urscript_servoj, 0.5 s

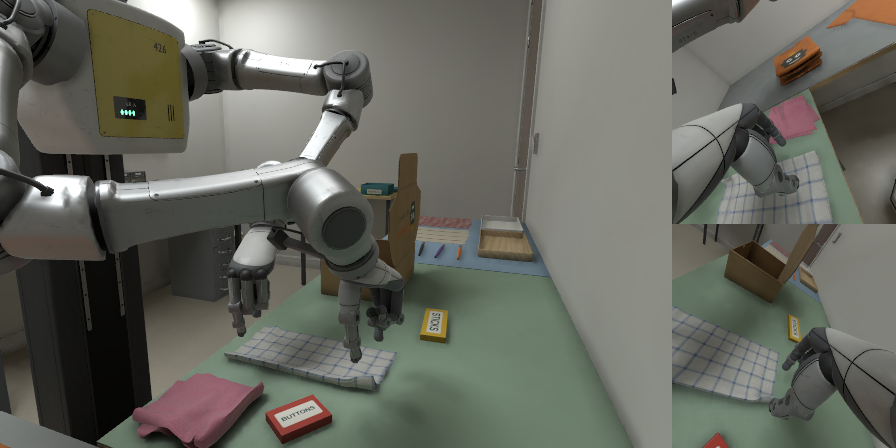R joints 37 35 -42 92 70 -64 -33, 638 -133 71, 0 1 -100, 27 96 1, 31, tips 13 18 134, 16 84 135, 7 47 81, -11 43 71. L joints 86 20 -125 105 0 -24 97, 435 -126 71, -1 -1 -100, -25 97 -1, 32, tips 13 -18 134, 16 -84 136, 6 -47 80, -11 -43 71. Torso joints 812. Base. Camera 782 -637 344, -35 92 -19, 93 36 0
servoj([0.6456, 0.6188, -0.7278, 1.6028, 1.2261, -1.1107, -0.5737]) # right
rq_move(178) # right
set_thumb([0.013, 0.018, 0.134]) # right
set_index([0.016, 0.084, 0.135]) # right
set_middle([0.007, 0.047, 0.081]) # right
set_ring([-0.011, 0.043, 0.071]) # right
servoj([1.4925, 0.3504, -2.1838, 1.8388, -0.0065, -0.4201, 1.6927]) # left
rq_move(177) # left
set_thumb([0.013, -0.018, 0.134]) # left
set_index([0.016, -0.084, 0.136]) # left
set_middle([0.006, -0.047, 0.080]) # left
set_ring([-0.011, -0.043, 0.071]) # left
set_torso([0.812])
set_base([0.000, 0.000, 0.0000])

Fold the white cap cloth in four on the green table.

servoj([0.4976, 0.6388, -0.6697, 1.8096, 0.9955, -1.0811, -0.1318]) # right
set_thumb([0.014, 0.018, 0.134]) # right
set_index([0.017, 0.084, 0.136]) # right
set_ring([-0.011, 0.044, 0.071]) # right
servoj([1.4193, 0.4674, -2.1181, 1.8954, 0.0232, -0.5688, 1.8487]) # left
rq_move(175) # left
set_thumb([0.013, -0.017, 0.135]) # left
set_middle([0.007, -0.047, 0.080]) # left
set_base([0.000, 0.000, -0.0003])
